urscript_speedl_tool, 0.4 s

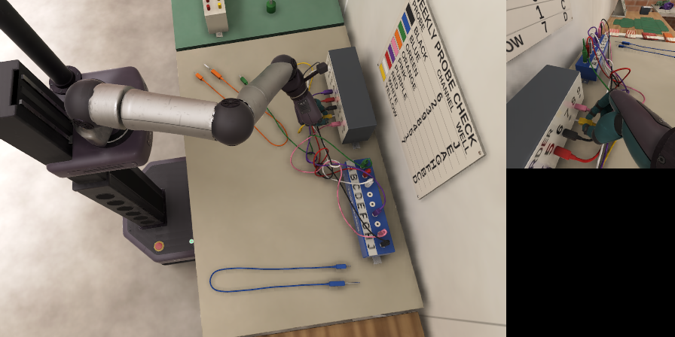R 176 1108 556, 53 82 21, 14 16 -98, 1, tips 15 35 124, 16 57 125, 7 45 63, -10 42 56, -22 42 51. Base. Camera 1168, -5 94 33, 100 5 0

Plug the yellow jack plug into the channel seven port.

speedl(in_tool([0.006, -0.001, 0.003, 0.01, 0.07, -0.01]), a=5)
rq_move(255)
set_thumb([0.000, 0.000, 0.000])
set_index([0.000, 0.000, 0.000])
set_middle([0.000, 0.000, 0.000])
set_ring([0.000, 0.000, 0.000])
set_little([0.000, 0.000, 0.000])
set_base([0.000, 0.000, 0.000])
